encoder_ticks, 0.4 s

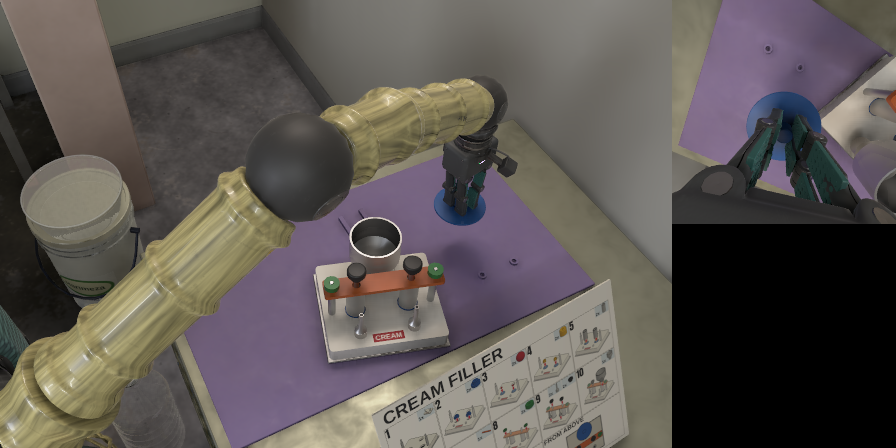R joints 135 21 7 76 -23 -60 106, 878 -413 149, 1 0 -100, -97 25 -1, 16. Torso joints 521. Base. Camera 43 -760 1132, 51 39 -77, 61 -79 0
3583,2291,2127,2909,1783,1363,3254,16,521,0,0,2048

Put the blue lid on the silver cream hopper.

3710,2283,2103,3070,1779,1384,3294,0,521,0,0,2048
